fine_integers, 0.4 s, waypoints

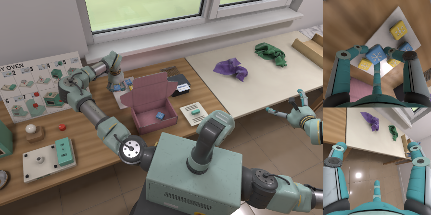R 435 -343 307, 86 11 -50, 25 -94 22, 142, tips 0 -82 147, 71 41 147, -71 41 147. L 510 508 73, 16 8 -98, 88 44 18, 42, tips 0 27 147, 28 -16 146, -24 -14 146. Base. Camera -281 64 975, 62 13 -77, 28 -96 6
43474,-34283,30687,26159,5065,15381,14210,0,-8181,14669,7068,4079,14675,-7070,4080,14674,50981,50757,7347,15964,25833,2359,4181,0,2675,14664,2772,-1554,14647,-2420,-1443,14621,0,0,0

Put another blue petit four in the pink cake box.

43446,-34247,30696,26150,5065,15392,14210,0,-8180,14669,7068,4079,14675,-7068,4079,14675,36216,51298,14938,11698,28307,2577,2666,0,2308,14561,2127,-1179,14477,-1962,-1231,14523,2,2,-3
